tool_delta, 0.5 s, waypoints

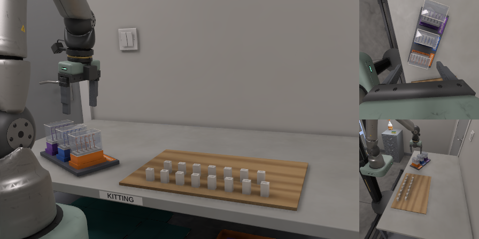R -277 179 964, -12 99 7, 46 0 89, 92. Base. Camera 359, -1 23 97, 100 5 0

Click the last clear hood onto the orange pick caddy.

R488499544494504542500 B500500500
